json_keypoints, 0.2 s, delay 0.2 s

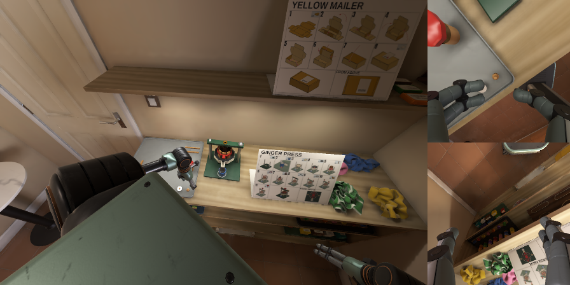R 420 -269 1036, 25 0 -97, 0 100 0, 126, tips 0 -75 146, 12 74 147, -12 74 147. L 298 405 961, 0 0 -100, -13 -99 0, 40, tips 0 29 129, 12 -28 130, -12 -28 131. Base. Head 41 48. Camera 111 53 1705, 50 44 -74, 66 -75 0
{"right": {"points": [389.9, -269.4, 1151.9, 420.2, -342.3, 1035.6, 420.3, -196.2, 1035.9], "thumb": [0.0, -74.9, 145.6], "index": [11.5, 73.6, 146.7], "middle": [-11.5, 73.6, 146.7]}, "left": {"points": [298.3, 404.4, 1080.8, 294.6, 375.1, 960.7, 302.2, 434.3, 960.8], "thumb": [0.0, 29.0, 129.4], "index": [11.5, -27.9, 130.3], "middle": [-11.5, -27.6, 130.7]}, "base": [0.0, 0.0, 0.000], "head": [0.723, 0.836]}

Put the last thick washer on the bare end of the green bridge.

{"right": {"points": [389.9, -269.1, 1151.9, 420.3, -342.1, 1035.8, 420.5, -196.0, 1035.9]}, "left": {"points": [260.4, 453.7, 1023.7, 262.5, 424.1, 903.7, 257.7, 483.4, 903.7], "thumb": [0.0, 28.8, 129.3], "index": [11.5, -28.2, 130.2], "middle": [-11.5, -27.4, 130.5]}, "head": [0.721, 0.837]}
